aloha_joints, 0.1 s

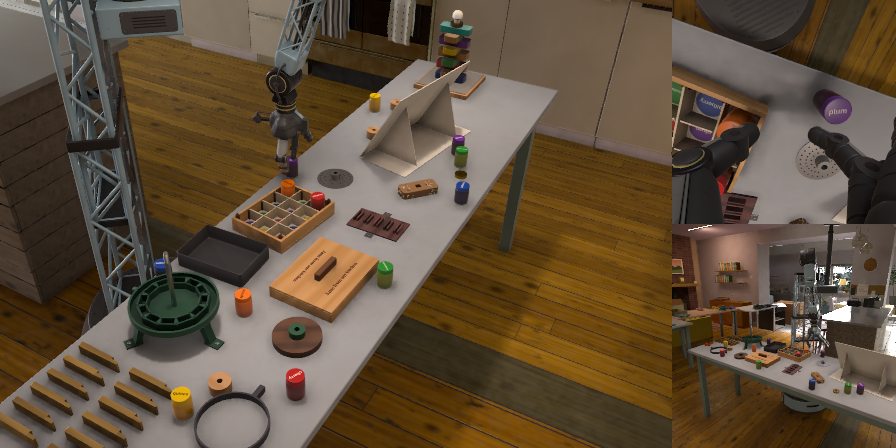R joints 23 73 9 126 16 -20 -99, 442 -79 106, 3 4 -100, 45 89 5, 57, tips 0 -41 176, 30 122 160, 0 39 178, -30 122 160. Torso joints 861. Base. Camera 183 -1881 1194, 18 79 -59, 98 -21 1
[0.410, 1.269, 0.151, 2.202, 0.281, -0.348, -1.735, 0.37, 0.000, -0.041, 0.176, 0.030, 0.122, 0.160, 0.000, 0.039, 0.178, -0.030, 0.122, 0.160, 0.861, 0.000, 0.000, 0.000]

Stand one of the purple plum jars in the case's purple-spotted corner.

[0.302, 1.276, 0.162, 2.191, 0.312, -0.346, -1.751, 0.38, 0.000, -0.042, 0.176, 0.030, 0.125, 0.157, 0.000, 0.039, 0.178, -0.030, 0.125, 0.157, 0.861, 0.000, 0.000, 0.000]
